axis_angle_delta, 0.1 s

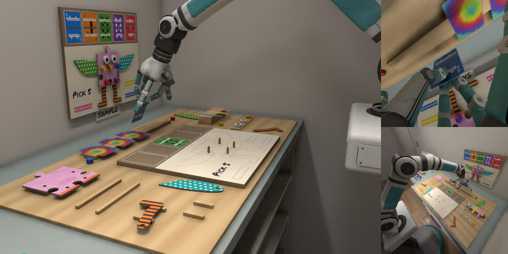R 782 -60 114, 42 1 -91, 90 3 42, 0, tips 0 -4 146, 109 -36 132, 7 8 147, -6 8 147, -108 -35 133. Base. Camera 171 903 336, 40 -88 -27, -91 -42 0

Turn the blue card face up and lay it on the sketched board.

position: -0.1 0.2 0.2; rotation: -0.41 0.16 0.90 0.8; gripper: 0.0; thumb: 0.0 0.7 -0.4; index: -0.6 0.2 0.5; middle: -0.4 -0.6 -0.3; ring: 0.4 -0.6 -0.3; little: 0.6 0.2 0.5
base: 0.0 0.0 0.0
